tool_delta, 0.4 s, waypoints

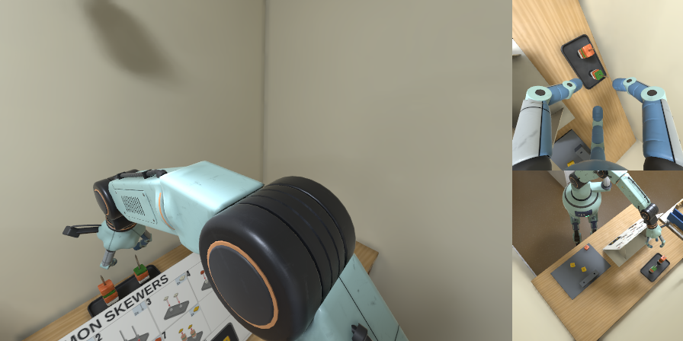R -342 454 438, -40 86 31, 18 -26 95, 52, tips 0 -34 147, 29 17 147, -29 17 146. Base. Camera 738, 0 47 88, 100 0 0

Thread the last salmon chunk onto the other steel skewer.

R417515382502501497501t500501500i500500500m500500500
